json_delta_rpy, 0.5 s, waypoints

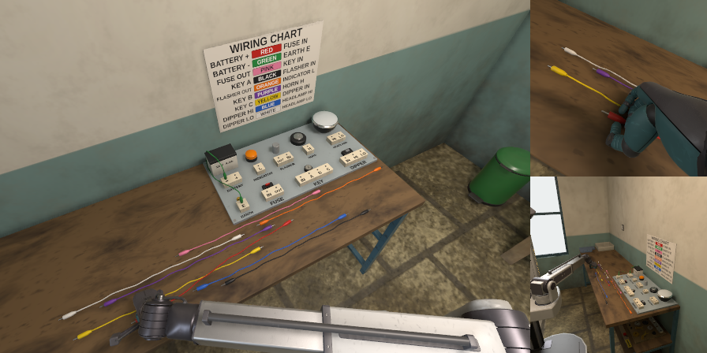R 475 729 -4, -12 32 -94, 99 12 -8, 4, tips 18 31 104, 19 63 103, 7 36 87, -9 32 78, -18 32 70. Base. Camera 158 450 841, 61 -23 -76, -39 -92 -3

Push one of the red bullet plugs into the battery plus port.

{"arm": {"position": {"x": -1.0, "y": -0.5, "z": -5.3}, "rotation": {"roll": -0.1, "pitch": 0.2, "yaw": -0.1}, "grip": 0.00, "thumb": {"thumb_x": 0.0, "thumb_y": 5.0, "thumb_z": -1.0}, "index": {"index_x": 0.2, "index_y": -3.3, "index_z": 0.5}, "middle": {"middle_x": 0.0, "middle_y": -0.1, "middle_z": -0.5}, "ring": {"ring_x": 0.0, "ring_y": -0.1, "ring_z": -0.5}, "little": {"little_x": 0.2, "little_y": 0.5, "little_z": 0.3}}, "base": {"forward": 0.0, "left": -0.2, "turn_left": 0.0}}
